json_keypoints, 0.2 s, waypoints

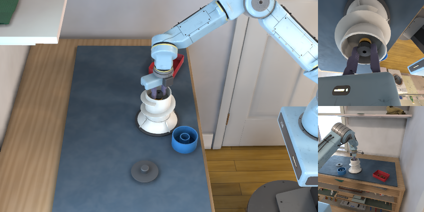R 643 -79 150, 0 0 -100, -87 -49 0, 27. Base. Camera 732 1052 1158, -5 -72 -69, -100 4 4
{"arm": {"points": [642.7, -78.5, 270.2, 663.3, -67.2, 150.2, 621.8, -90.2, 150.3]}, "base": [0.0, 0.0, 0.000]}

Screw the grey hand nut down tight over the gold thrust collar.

{"arm": {"points": [641.4, -73.4, 269.2, 651.1, -72.9, 149.2, 631.1, -74.1, 149.2]}, "base": [-0.1, 0.0, 0.000]}
